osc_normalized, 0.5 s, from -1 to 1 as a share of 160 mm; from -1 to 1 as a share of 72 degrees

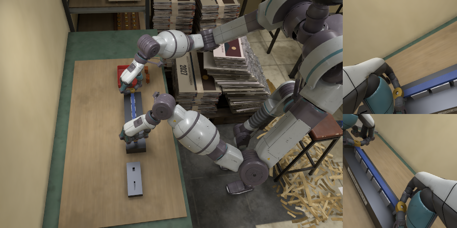R 763 -140 84, 1 1 -100, 89 46 1, 9, tips 23 37 133, 26 79 134, 9 54 87. L 768 151 83, 1 1 -100, -99 -17 -1, 9, tips 25 -37 133, 27 -78 135, 9 -54 86. Camera 774 794 1126, -14 -59 -80, -99 16 6

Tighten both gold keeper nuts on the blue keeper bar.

[-0.014, -0.013, 0.000, 0.007, 0.012, -0.747, 1.00, 0.002, -0.010, 0.006, 0.002, 0.008, 0.003, 0.000, 0.002, -0.028, 0.008, -0.009, 0.001, 0.006, 0.001, -0.744, 1.00, -0.003, 0.011, 0.005, -0.002, -0.008, 0.004, 0.000, -0.002, -0.025]
